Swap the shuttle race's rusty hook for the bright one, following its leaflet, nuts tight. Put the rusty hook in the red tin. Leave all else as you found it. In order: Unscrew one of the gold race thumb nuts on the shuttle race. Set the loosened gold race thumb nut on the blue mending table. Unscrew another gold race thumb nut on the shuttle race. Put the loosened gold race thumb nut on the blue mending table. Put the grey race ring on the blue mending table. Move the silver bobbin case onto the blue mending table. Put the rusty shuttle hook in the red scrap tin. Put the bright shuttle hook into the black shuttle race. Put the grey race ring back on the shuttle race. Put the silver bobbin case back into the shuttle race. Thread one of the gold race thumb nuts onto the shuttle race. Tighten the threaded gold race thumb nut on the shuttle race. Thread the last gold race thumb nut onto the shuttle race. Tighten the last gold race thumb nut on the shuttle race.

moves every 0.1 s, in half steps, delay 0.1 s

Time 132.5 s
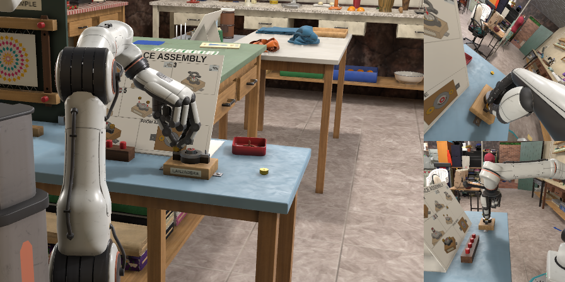C516 R480612628507600501597494477000t520560674i533576677m509581677r486560581l469559574e444554527

Rt503505498m499494497l500501499
Rr500501498
Rt503501500i500501500m500497498r500499500l501500500
Rt502492502i500508501m500503500r499500504l501497504
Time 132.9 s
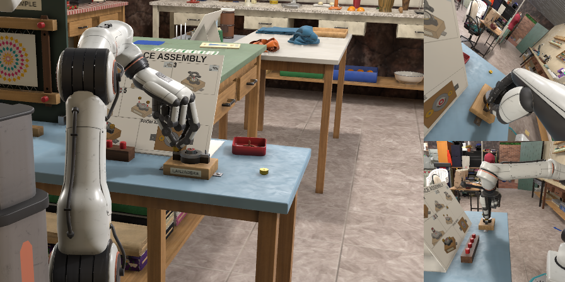C516 R480612628507600499597493475000t520560673i533576676m508581677r486561580l469559573e444554529

R503506500499496501500t502483503i501514501m501509500r500495509l501497509
R503504500t501480504i501515502m501511501r500497510l500498506
R500496500t502478504r500498507
R501480499t500489502r500501505l500500502
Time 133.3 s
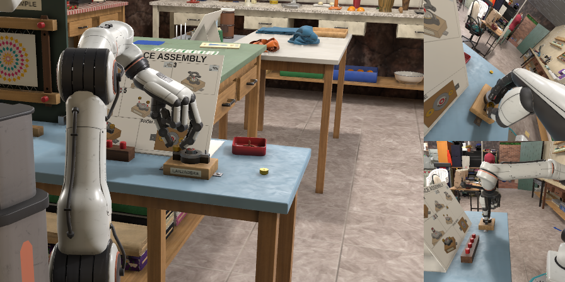C516 R480613628506600499597493476024t521545676i534590678m509590678r486557590l469556581e444554528

R523472495500482503500t500498500r500500503
R554476494500458503500t500502500r500500502l501500502
R582484492501444504500t500503500l501500502
R600492490501440504500t500502500
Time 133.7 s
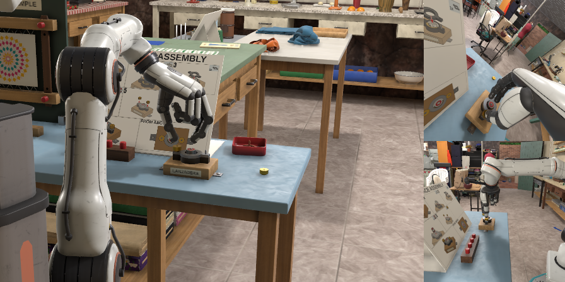C516 R487608628505600499600495497031t521540677i534592678m509592678r486557594l469556583e445553523

R605498491503444503500l500499502
R611504491503446503500
R611510491503446503500
R608516491503446500500l501500500
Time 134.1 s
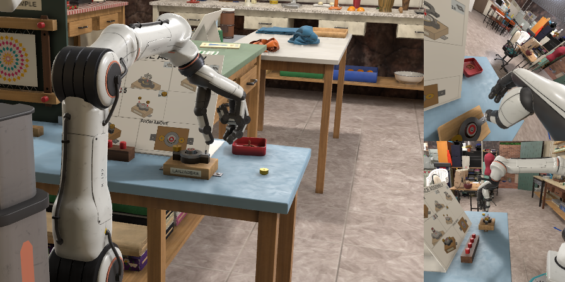C516 R510609627501600499592500539030t521541677i534592678m509592678r486557594l469555585e447551512

R598522492504450499500
R591530493503452500500
R575538493503456500500
R553544495504464499500
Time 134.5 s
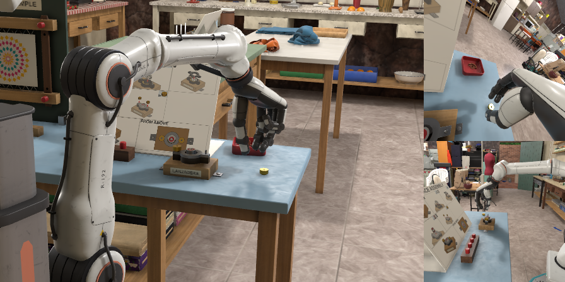C516 R531615625499600498570502571030t521541677i534592678m509592678r486557594l470555585e451552514

R529536496504476499500
R511518498
R503502497
hold
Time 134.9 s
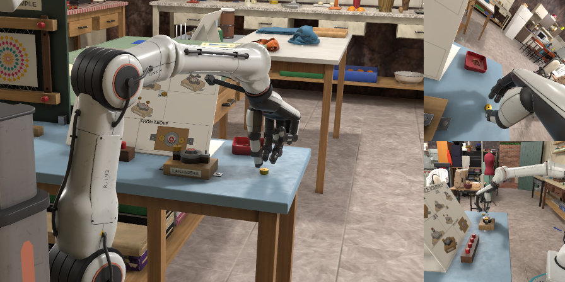C516 R536621625499600500559501581030t521541677i534592678m509592678r486557594l470555585e455552517

hold
R500510497501500499500
R502522496
R502524496501502499500
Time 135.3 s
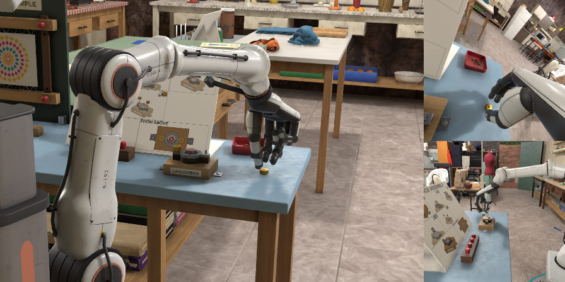C516 R536622625500600500559500581030t521541677i534592678m509592678r486557594l470555585e454552516

R500518497
R499510499
R499506499
hold
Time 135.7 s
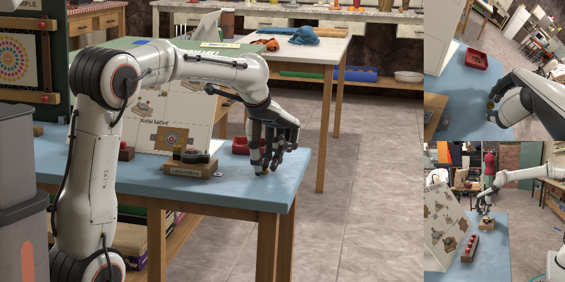C516 R536626625500600501560499580030t521541677i534592678m509592678r486557594l470555585e454552516

R501500499
hold
hold
R499498499t500504500i500497500m500497500
Rt500506500i500495500m500495500
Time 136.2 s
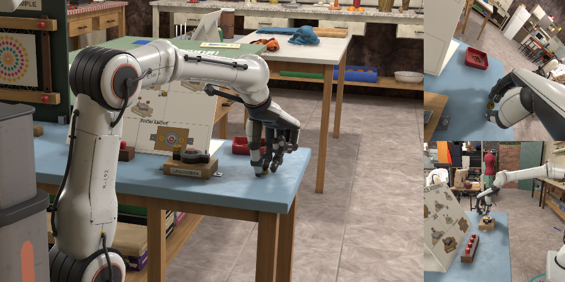C516 R537627625500600501560499580030t521541677i534592678m509592678r486557594l470555585e454552516

Ri500495500m500495500
Rt500505500i500494500m500495500
Rt500505500i500494500m500495500
Rt500505500i500494500m500495500
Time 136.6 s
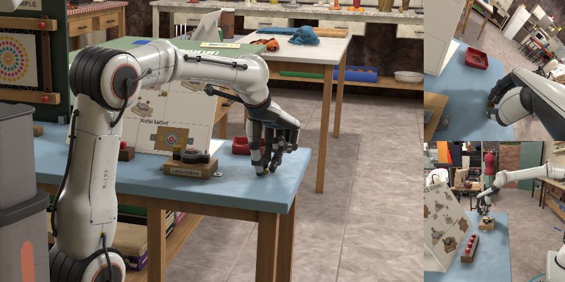C516 R536627625500600501560499580018t522547677i534586678m509587678r486557594l470555585e454552516

Rt500501500i500497500m500495500
Rt500504499i499497499m500498499
Rt501510497i499496498m499497498r500500497l500501498
Rt501516495i498494497m499495497r500500496l501500496
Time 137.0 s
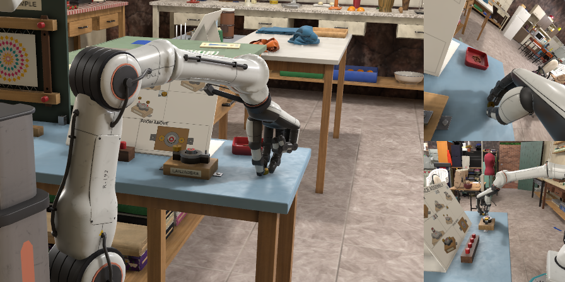C516 R536626625500600501560499580013t521548677i534582679m509582679r486557594l470555585e454552516

R499496499500498500500t501512496i499495498m499496498r500500496l501501496
R499480499500494500500i499494498m500495498r500500496l501501496
R493458498500488500500r500500496l501501496
R473442497500470500500t501511497i499493498r500501496
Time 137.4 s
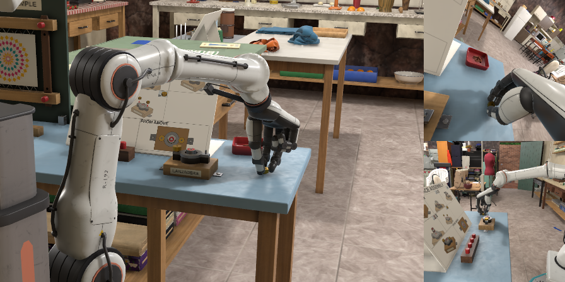C516 R536625625501600501558499581011t521551676i534582678m509583678r486557589l470556580e454552516

R452436495499450501500t501512497r500501496l500501497
R432444494499438501500t501514496i498493498m500494497r500501496l500501497
R418458494500434503500t501516495i498492498m500493497r500501496l500501497
R413470493500432503500r499501496l500501497
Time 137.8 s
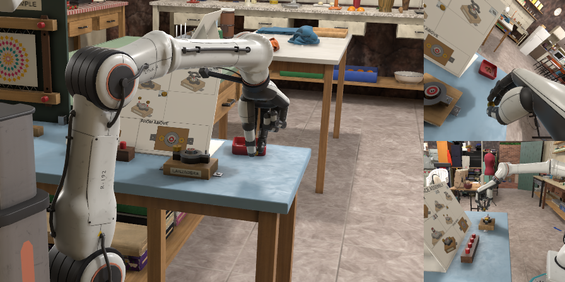C516 R527613624501600500528499596010t521551677i534582678m509583678r486558584l470558576e453552514

R411482495500432503500
R417492495498434504500r499502498l500501498
R425498495497436506500
R445506496497446506500
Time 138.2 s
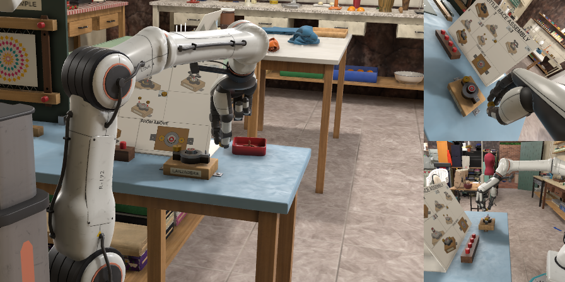C516 R508608623502600501477500597010t521551677i534582678m509582677r486559581l469559573e452552513

R463510498498458504500r500502499
R482506498498476504500
hold
hold
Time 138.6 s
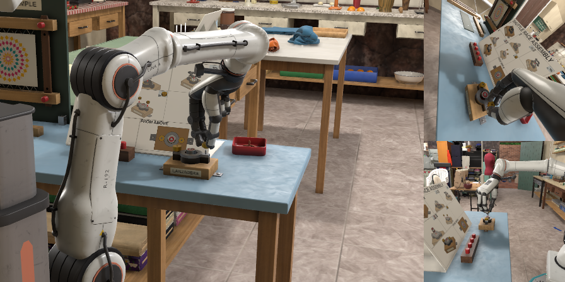C516 R499609623502600501448500585010t521551677i534582678m509582677r486561580l469559572e455552517

R499500499500500503500
R499500499500500503500
hold
R500500497
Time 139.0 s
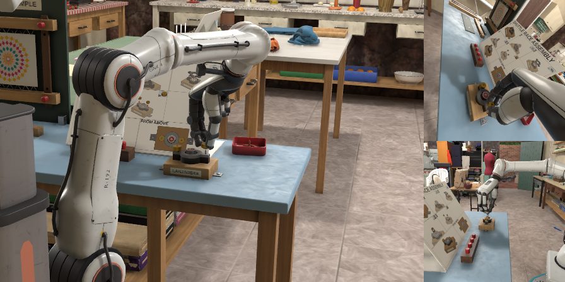C516 R499610623500600500448500585010t521551677i534582678m509582677r486561579l469559572e455552518

R500502497
R500504497
R499504499
R499504499
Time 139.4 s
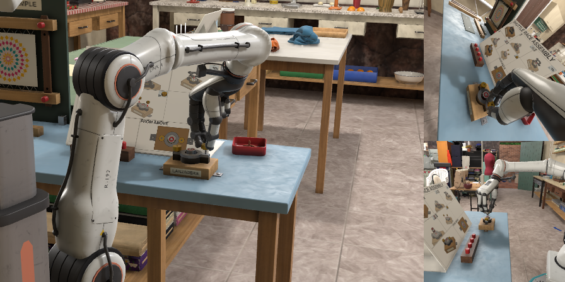C516 R499610622500600500448500585010t521551677i534582678m509582677r486561579l469559572e455552518

R499506499
R499508499
R499508499t502511497i499494498m499496498
R499506499
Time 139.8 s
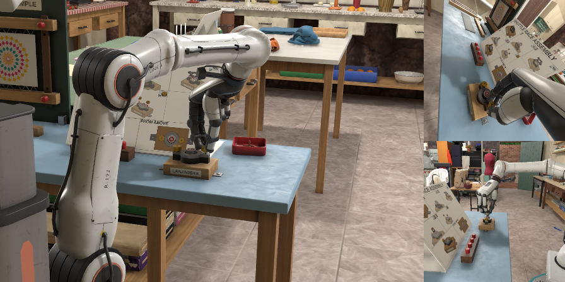C516 R499612622500600500448500585010t521551677i534582678m509582678r486561579l469559572e455552517

R499504499m499495498
Rt502513496i498494498
Rt502515496i498493498m500494498
Rt503516495i498493497
hold
R500502500500514500500
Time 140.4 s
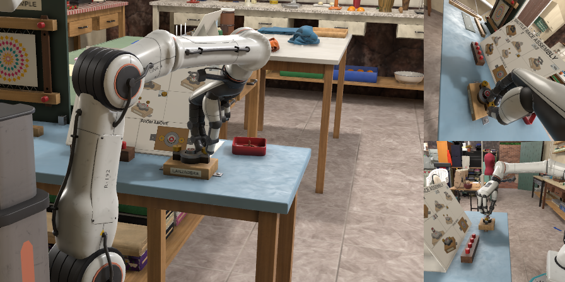C516 R499613622500600500448500585010t521550677i534581678m509582678r486561579l469559572e455552517

R499502499500542500500
R499500499500562497500
R499500499500568497500
R497500500501566499500
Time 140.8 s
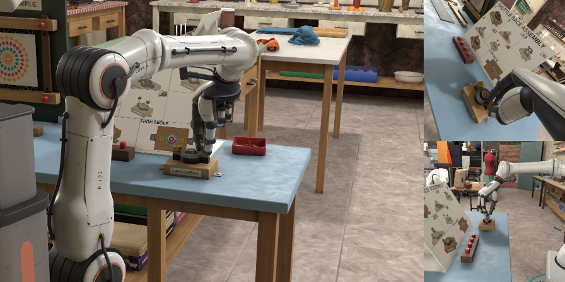C516 R499613622500600499479501598010t521551677i534581678m509582678r486561579l469559572e450551511

R497500500501562499500
R497502497500558497500
R499500499502538496500
R499500499503516497500
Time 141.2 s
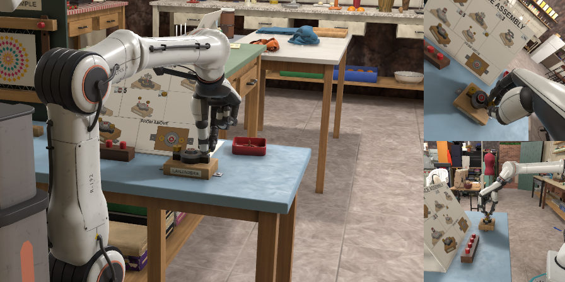C516 R499613622499600499524501597010t521551676i534582678m509583678r486561579l469559572e443551502

hold
hold
R500500500t501510497i499495498m500495498
R500500500500498500500t500502500i500499500m500499500
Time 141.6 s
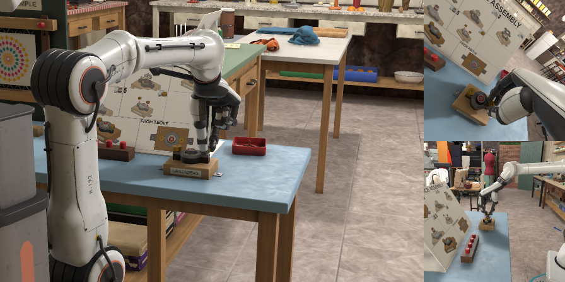C516 R498613622500600500527500596010t521551676i534582678m509583678r486561579l469559572e442551500

R499500499506498497500t500499500i500501500m500501500
R502500496513500496500t500499500i500502500m500502500
R523500495t500499500i500503500m500503500
R540500499504502499500t500498500i500503500m500503500
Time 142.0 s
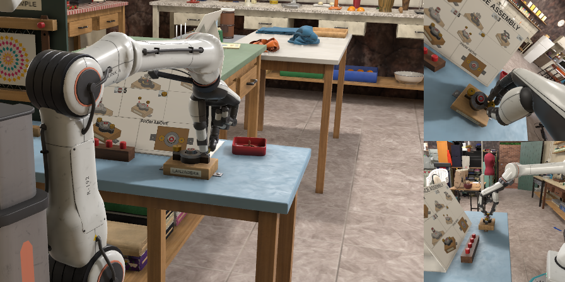C516 R499613622501600505526495596014t521549677i534584678m509584678r486561579l469559572e441551498

R518500511t500497499i499502499m500503500
R481498518i500502500r500499502l500499502
R461496511i500502500r500498506l501498505
R455498501r500498506
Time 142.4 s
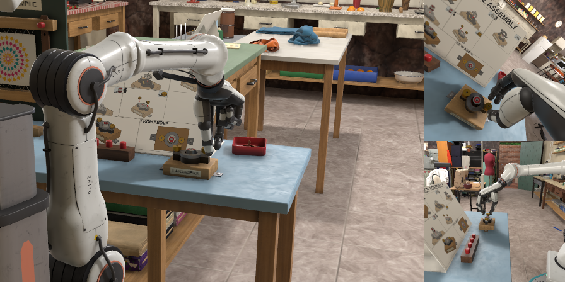C516 R500613625502600506527494596025t516542677i534587678m509587678r486560581l469559573e442551500

R468498489t506505500r500498504l501498503
R487498480r500499502l500499502
R511498474t501501500r500498504l500499502
R531500474t499500500r500500503l501500502
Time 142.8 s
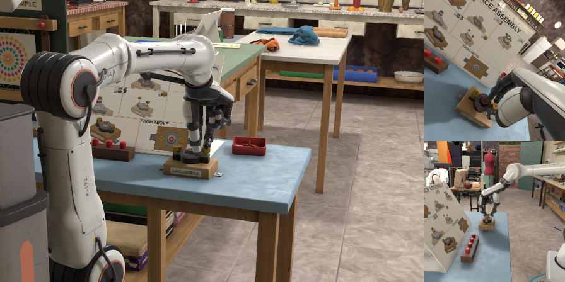C516 R495613622502600506527493596023t522545677i534588678m509592679r486558586l469556578e439551495

R543500482m500494498r500500503l501500502
R544500495m500493498l501500502
R534502507i498494499m500498499l500500502
R513502518i498493499m500501500
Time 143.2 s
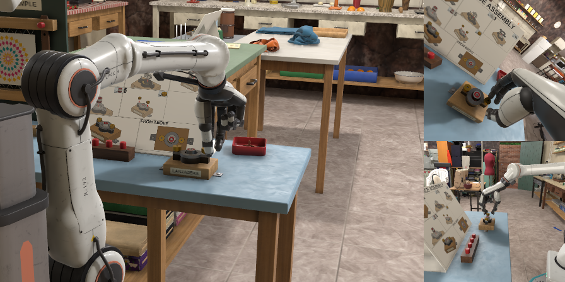C516 R503613620502600506527493596023t521545677i534591679m509587678r486558590l470556580e440551497

R489500524
R471498521i501500500r500500502l501500502
R460498512i501502500r500500503
R456498502t503502500l501500502
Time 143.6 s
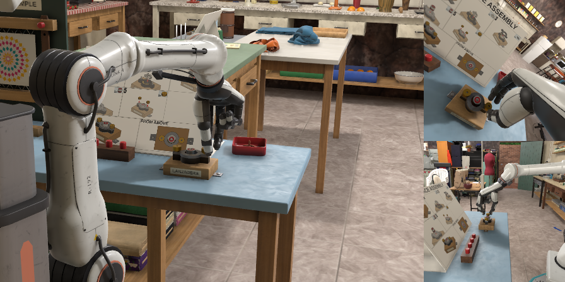C516 R500613624502600506527494596024t517542677i534586678m509588678r486558591l470556582e442551500

R469498490t505505499
R488498478
R513500472t501501500r500499501l500500501
R531500474
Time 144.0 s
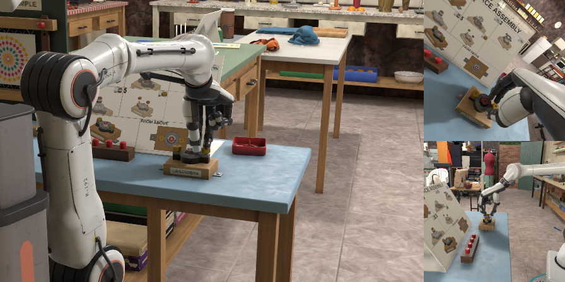C516 R495613622502600506527493596023t522546676i534588678m509592679r486558593l470556583e439551495

R543502482m500494498
R544500495t500499500m500493498
R535502509i498495499m500498500
R515502519i498494499
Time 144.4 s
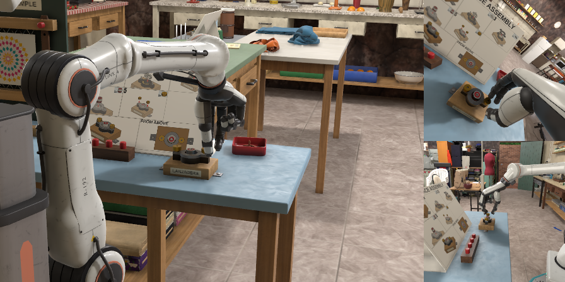C516 R503613620502600506527493596023t522545677i535591679m509587677r486557594l470556584e439551497

R489500524m500501500
R471498521i500499500m500501500
R460498512i500501500
R456498502t503503500
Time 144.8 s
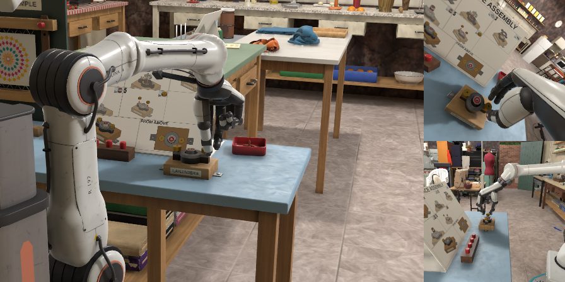C516 R500613625502600506527494596025t518541677i533587678m509588678r486557594l470556584e442551500

R468500489t504506499
R487500477
R513498472t500501500
R531498474
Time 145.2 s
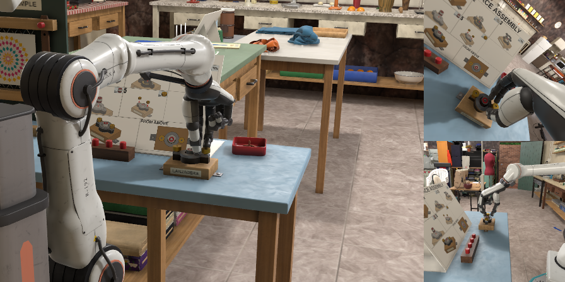C516 R495613622502600506527493596023t522546676i533588678m509592679r486557594l470556584e439551495

R543502482t500499500m499494498
R544502495i500499500m499493498
R534504507i499495499m500498499
R516504518i499494499
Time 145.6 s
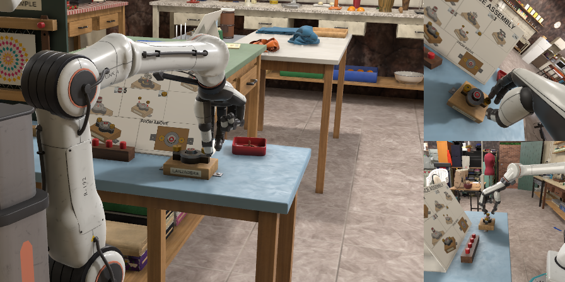C516 R503613620502600507527493596023t522545676i534591679m509587678r486557594l470556584e439551497

R492500524m500501500
R469498523i500499500
R458498511i500501500
R455498501
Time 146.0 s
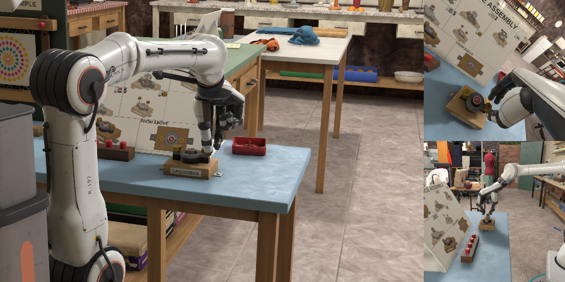C516 R500613625502600506527494596025t517541677i533587678m509587677r486557594l470556584e442551500

R468498489t505505500
R488498478
R513500472t500501500
R531500474m500498500
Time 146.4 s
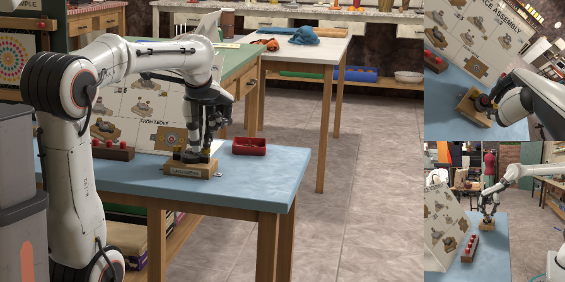C516 R495613622502600506527493596023t522545677i533588678m509591679r486557594l470556584e439552495

R545502484
R544502495499500501500m500494499
R534504507
R515502519i499494499m500500499
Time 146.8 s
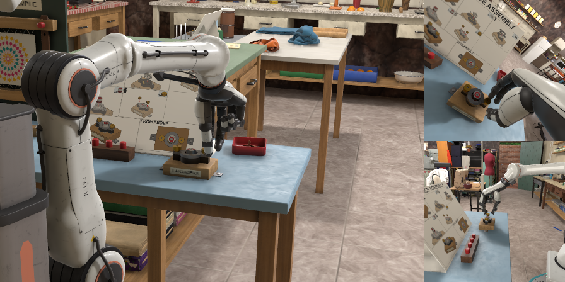C516 R503613620501600506526493596022t522546677i534591679m509587678r486557594l470556584e439551497

R492500524m500501500
R471498521i500499500
R458498511i500501500
R455498501
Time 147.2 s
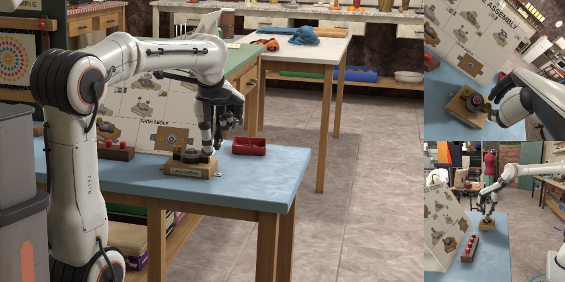C516 R501613624502600506527494596024t517542677i533586678m509588678r486557594l470556584e442551500

R466500490t505504499
R487500480t503503499
R514498474t501501500
R531498474
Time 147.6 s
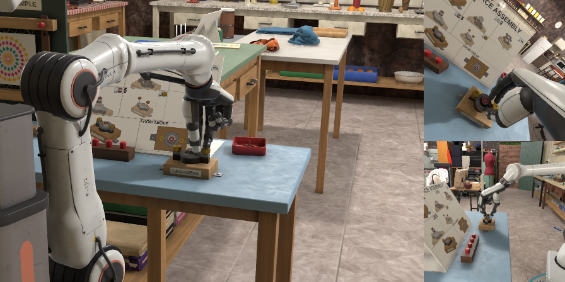C516 R495613622502600506527493596023t522545676i533587678m509591679r486557594l470556584e440551495

R543502482t499500500m500495498
R540502493m500494498
R512504508m500498499
R479504516i499494499
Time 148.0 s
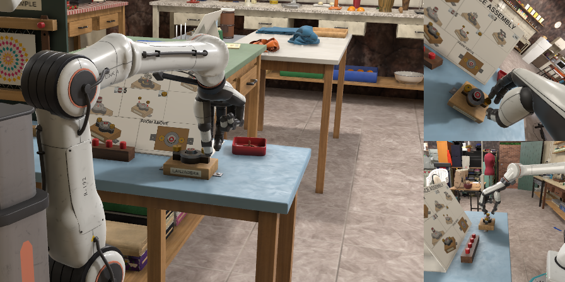C516 R502613620501600507527493596023t521546676i534591679m509587678r486557594l470556584e439551497

R474500513m500501500
hold
Ri500501500
hold
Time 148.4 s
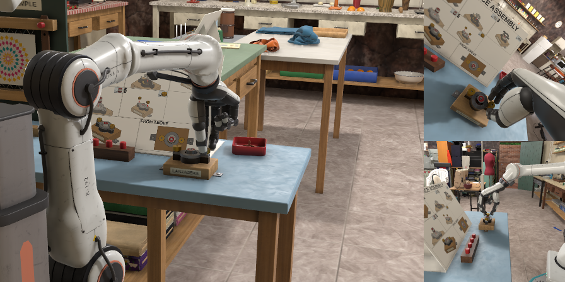C516 R499613622502600506527494596021t521546676i533586678m509588678r486557594l470556584e440551497

R503500497
R520500487
R536500480
R531500496
R513500515
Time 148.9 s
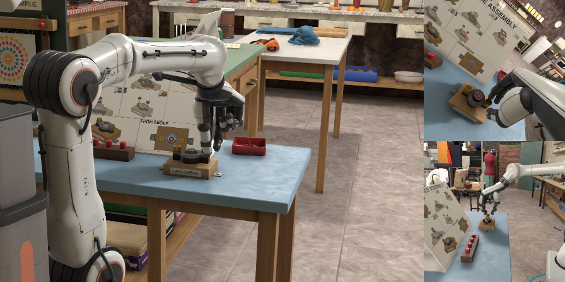C516 R502613620502600506527494596023t521546676i534591679m509588678r486557594l470556584e440551498

R489500524
R469498523
R460498512
R455498501
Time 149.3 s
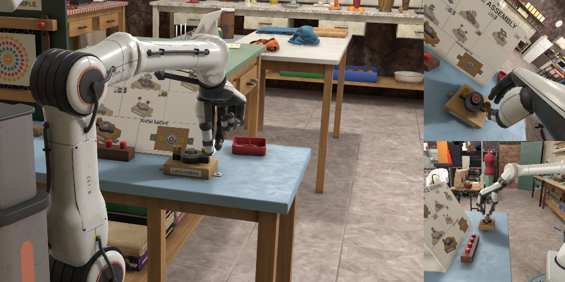C516 R501613624502600506527494596023t518544676i533588678m509588678r486557594l470556584e442551500

R468500489t506505500
R487498480t504504500
R511498474t501501500
R531500474
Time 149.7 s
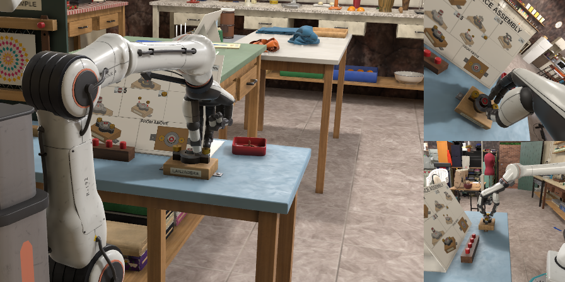C516 R495613623502600506527494596022t522545677i533588678m509589678r486557594l470556584e440551495

R543502482t499499500m499495499
R544502495i500499500m499494499
R534502507i499495499m500498500
R513502518i499494499
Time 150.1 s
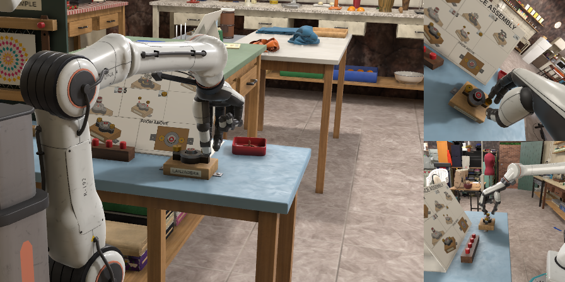C516 R502613620501600507526493596024t522545677i534592679m509588678r486557594l470556584e440551497

R489500524m500501500
R471498521i500500499
R460498512i500501500
R456498502t503502500
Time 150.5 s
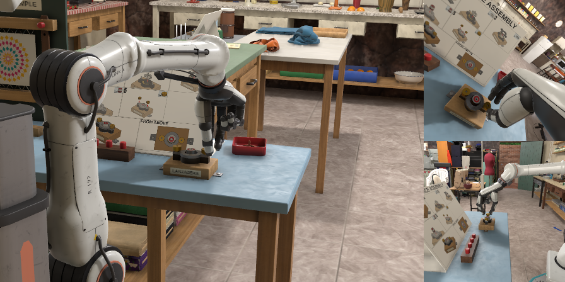C516 R501613624502600506527494596023t519543677i533586678m509588678r486557594l470556584e442551500

R468500489t505505499
R488500478t503504499
R513498472t500501500
R531498474
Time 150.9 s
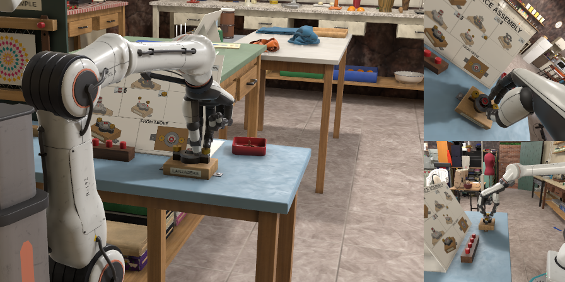C516 R495613623502600506527494596022t522545676i533588678m509590678r486557594l470556584e440551495

R543500482m500495498
R544502495m500494498
R534504507m500498500
R515504519i499495499m500500501
